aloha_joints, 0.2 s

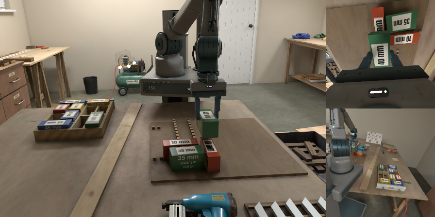R joints -47 46 -33 93 32 50 -14, 568 226 153, 0 0 -100, 26 -97 0, 52. Torso joints 587. Base. Camera 1426 271 485, -92 -21 -34, -21 98 -3
[-0.814, 0.810, -0.583, 1.628, 0.552, 0.873, -0.250, 0.47, 0.587, 0.000, 0.000, 0.000]

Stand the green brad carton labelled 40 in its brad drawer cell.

[-0.791, 0.734, -0.611, 1.789, 0.563, 0.804, -0.364, 0.38, 0.587, 0.000, 0.000, 0.000]
